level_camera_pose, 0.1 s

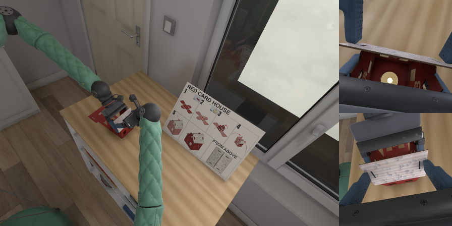R -121 741 576, -56 73 39, 57 0 82, 101. L -130 797 582, 58 71 -40, -57 0 -82, 92. Camera 864, 10 76 65, 99 -12 0
R470685394444573539557500582101 L468699396558571460443500418092

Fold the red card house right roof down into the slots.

R469686395
